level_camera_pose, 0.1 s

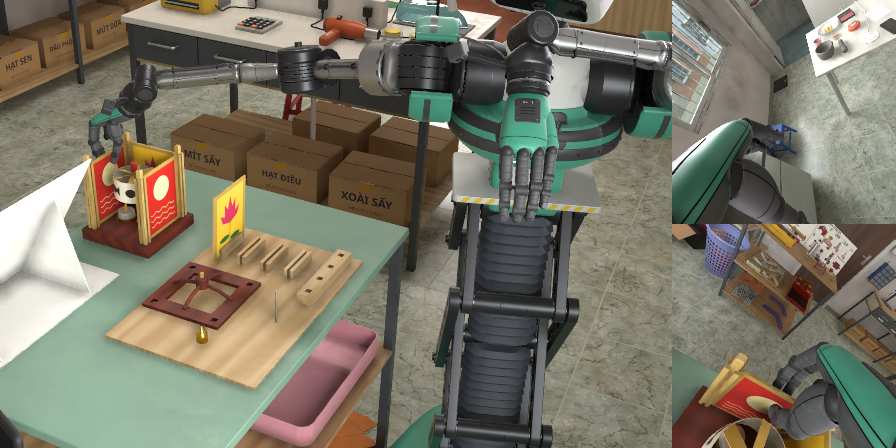R -481 881 1798, -4 100 0, -88 -3 47, 16, tips 15 31 124, 24 62 125, 6 62 125, -10 41 62, -22 40 57. L 258 573 1093, 0 100 0, 11 0 99, 96, tips 15 12 123, 21 -106 124, 4 -106 125, -13 -107 122, -28 -104 102. Base. Camera 1056, 2 50 87, 100 -3 0
R380720700496600500412497547016t500500500i500500500m500500500r500500500l500500500 L564643523500600500511500599096t500500500i500500500m500500500r500500500l500500500 B500500500

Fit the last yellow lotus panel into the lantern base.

R380712700496600500412497547021t500497500i500503500m500503500r500500502l501500502 L565643523
